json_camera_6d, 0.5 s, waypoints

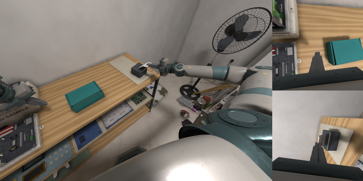R 106 -217 768, -74 -31 59, 20 74 64, 0. L -554 78 545, -2 34 94, 74 -63 25, 0. Base. Head -24 50. Camera 608, 0 -64 -77
{"right": {"position": [0.106, -0.217, 0.768], "rotation": [0.637, -0.594, 0.491, 0.200, 0.742, 0.639], "gripper": 0.000}, "left": {"position": [-0.554, 0.078, 0.545], "rotation": [-0.675, -0.697, 0.242, 0.737, -0.629, 0.246], "gripper": 0.000}, "base": [0.000, 0.000, 0.000], "head": [-0.415, 0.877]}

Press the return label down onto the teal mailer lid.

{"right": {"position": [-0.053, -0.184, 0.709], "rotation": [0.116, -0.764, 0.634, 0.261, 0.639, 0.723], "gripper": 0.000}, "left": {"position": [-0.554, 0.078, 0.546], "rotation": [-0.676, -0.696, 0.243, 0.737, -0.630, 0.245], "gripper": 0.000}, "base": [0.000, 0.000, 0.000], "head": [-0.415, 0.877]}
